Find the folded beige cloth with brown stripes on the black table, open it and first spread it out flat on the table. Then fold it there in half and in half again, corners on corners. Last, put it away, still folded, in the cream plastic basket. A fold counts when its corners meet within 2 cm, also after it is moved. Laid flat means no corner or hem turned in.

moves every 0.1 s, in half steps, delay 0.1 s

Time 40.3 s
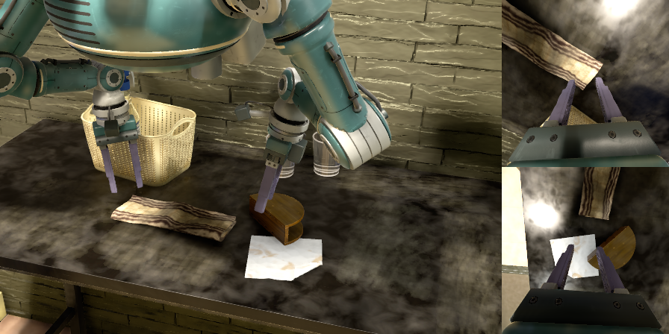C527 R510649502477597504530503595044e538588447 L440658531511599497404510475040e398582494

R538492472510500502500 L500502498502536498500
R536492472508500501500 L498502498504536499500
R533494477506500501500 L500502498504536499500
R528494481506500499500 L498504498502536498500
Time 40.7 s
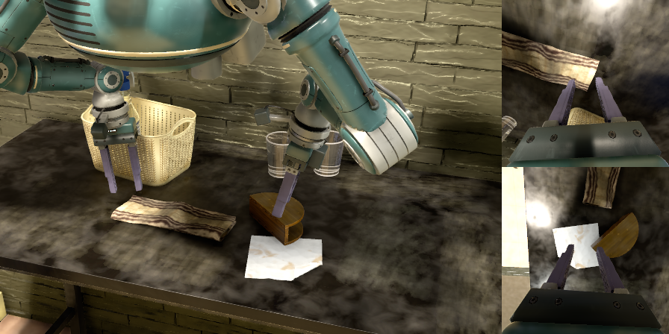C527 R517647496476596511530497595044e544585437 L440659531511599497401511501040e395580498

R523496484 L500502498502536498500
R517496485504500501500 L498502498502532498500
R512498490 L500502498502524498500
R509498494502500500500 L498502500502516498500
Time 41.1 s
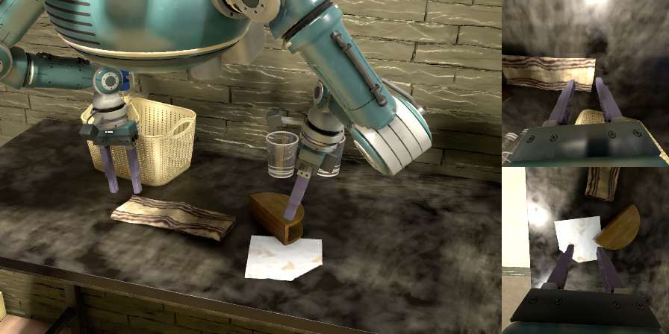C527 R522647493476596514530494595044e547582430 L440660530511599496404512526040e392578503

hold
L500500500500502500500
hold
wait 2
L501516506500504500500
